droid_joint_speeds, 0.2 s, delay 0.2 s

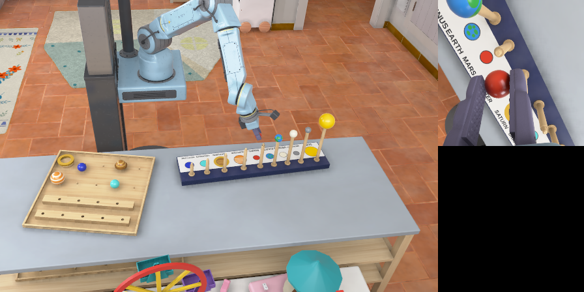R joints 48 47 -19 96 51 41 71, 408 -496 189, 41 -10 -91, -22 -98 1, 24. Torso joints 512. Camera 26 -1695 1199, 15 75 -65, 99 -15 5

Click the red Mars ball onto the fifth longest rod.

[-0.01, 0.01, 0.00, -0.01, 0.01, -0.01, 0.00, 1.00, 0.000]
